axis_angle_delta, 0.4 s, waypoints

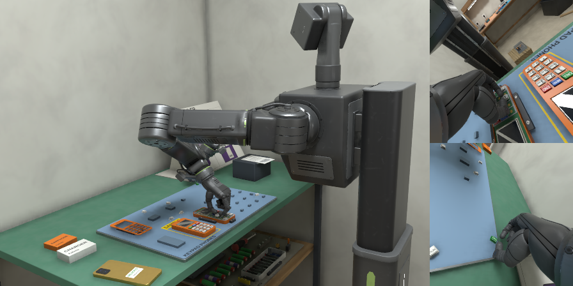R 622 -153 18, 0 0 -100, 61 79 0, 2, tips 14 29 91, 15 51 92, 5 36 62, -8 34 55, -18 33 50. L 351 94 27, 0 0 -100, 100 8 0, 0, tips 15 -30 90, 15 -47 92, 6 -37 59, -8 -35 52, -18 -34 47. Base. Camera -352 1107 545, 56 -80 -23, -82 -57 -3

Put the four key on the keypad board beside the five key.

right position: 0.1 0.2 0.0; rotation: -0.41 0.78 -0.48 0.8; gripper: 0.1; thumb: 0.0 0.0 0.0; index: 0.0 0.0 0.0; middle: 0.0 0.0 0.0; ring: 0.0 0.0 0.0; little: 0.0 0.0 0.0
left position: 0.0 0.0 -0.1; rotation: 0.25 0.08 -0.97 1.0; thumb: 0.0 -0.2 -0.1; index: 0.0 0.2 -0.1; middle: 0.0 0.0 0.0; ring: 0.0 0.0 0.0; little: 0.0 0.0 0.0
base: 0.0 0.0 0.0
